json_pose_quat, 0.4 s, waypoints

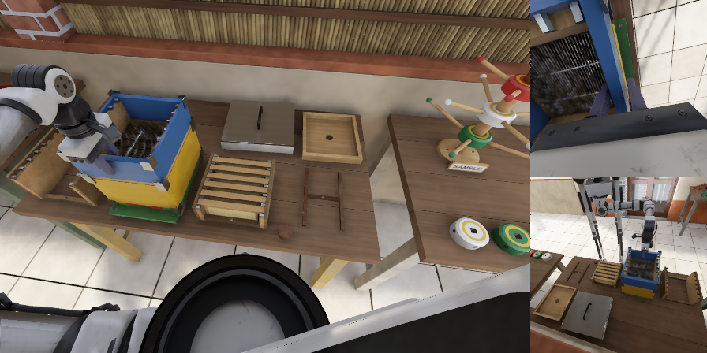R 696 256 243, 0 0 -100, -92 38 0, 30. Base. Head -15 54. Camera 240 -18 709, 56 -15 -81, -26 -97 0
{"arm": {"position": [0.696, 0.256, 0.243], "rotation": [0.001, -0.556, 0.831, -0.002], "gripper": 0.030}, "base": [0.000, 0.000, 0.000], "head": [-0.259, 0.951]}

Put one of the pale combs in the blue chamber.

{"arm": {"position": [0.693, 0.249, 0.320]}}
